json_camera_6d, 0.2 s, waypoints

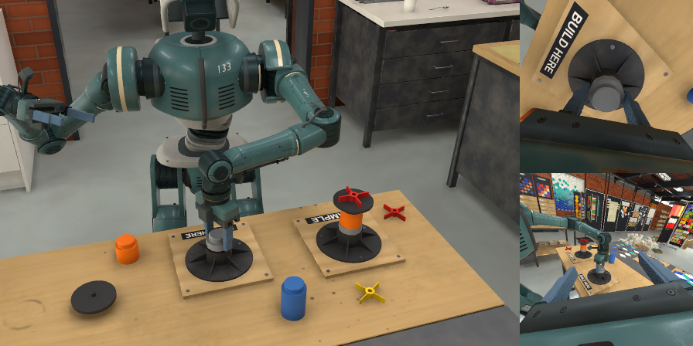R -440 -128 1306, 93 25 -26, -30 16 -94, 110. L -101 161 1344, 0 85 53, 68 39 -62, 59. Base. Camera 921, 0 -85 -53
{"right": {"position": [-0.440, -0.128, 1.306], "rotation": [0.192, -0.957, -0.219, -0.301, 0.155, -0.941], "gripper": 0.110}, "left": {"position": [-0.101, 0.161, 1.344], "rotation": [0.732, -0.361, 0.578, 0.681, 0.389, -0.620], "gripper": 0.059}, "base": [0.000, 0.000, 0.000]}

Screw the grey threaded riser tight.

{"right": {"position": [-0.440, -0.128, 1.306], "rotation": [0.192, -0.957, -0.219, -0.301, 0.155, -0.941], "gripper": 0.110}, "left": {"position": [-0.101, 0.161, 1.344], "rotation": [0.481, -0.464, 0.743, 0.876, 0.258, -0.406], "gripper": 0.074}, "base": [0.000, 0.000, 0.000]}
